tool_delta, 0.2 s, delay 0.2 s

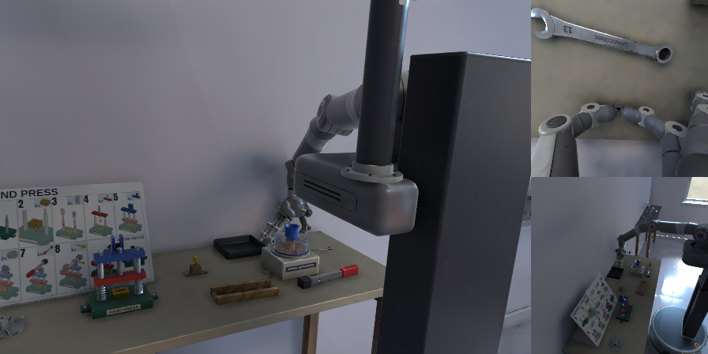R 126 554 1491, -1 100 0, -88 -1 -47, 7, tips 0 -17 157, 30 118 163, 0 13 159, -30 118 163. Base. Camera 558, 1 20 98, 100 -5 0

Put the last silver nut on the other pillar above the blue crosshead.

R501498498502501500493t500503499i500491507m500496498r500491507
